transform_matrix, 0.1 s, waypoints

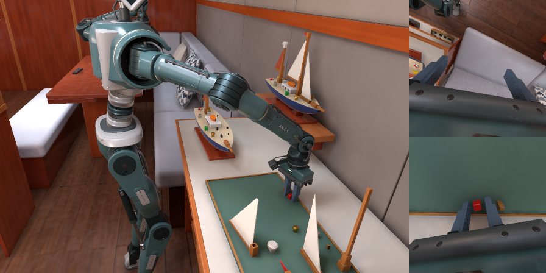R 464 -516 23, 0 0 -100, -10 100 0, 28. L 174 458 360, 1 -1 -100, 0 100 -1, 110. Base. Camera -106 -1139 629, 33 83 -44, 93 -36 2
right matrix: -0.995 -0.095 -0.003 0.464 -0.095 0.995 -0.004 -0.516 0.003 -0.004 -1.000 0.023; gripper: 0.028
left matrix: -1.000 0.001 0.006 0.174 0.001 1.000 -0.012 0.458 -0.006 -0.012 -1.000 0.360; gripper: 0.110
base: 0.000 0.000 0.000

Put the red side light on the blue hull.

right matrix: -0.996 -0.087 0.003 0.464 -0.087 0.996 0.003 -0.516 -0.003 0.002 -1.000 0.023; gripper: 0.000
left matrix: -1.000 0.000 0.000 0.174 0.000 1.000 0.000 0.458 0.000 0.000 -1.000 0.360
base: 0.000 0.000 0.001
